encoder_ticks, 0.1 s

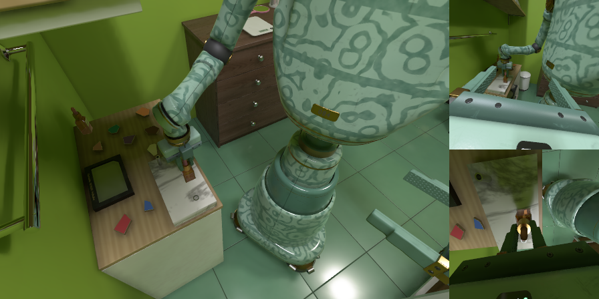R joints 0 26 -14 103 62 -113 163, 329 -295 106, -1 1 -100, -95 32 1, 25. L joints 19 55 -34 105 -65 88 -126, 316 159 381, -27 -96 -7, -95 28 -12, 110. Torso joints 432. Base. Camera 584 51 676, -51 -38 -77, -60 80 -1
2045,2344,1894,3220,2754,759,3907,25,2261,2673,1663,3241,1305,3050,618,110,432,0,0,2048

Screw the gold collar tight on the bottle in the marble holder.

2047,2345,1892,3217,2753,763,3900,38,2261,2672,1663,3241,1305,3050,619,110,432,0,0,2048
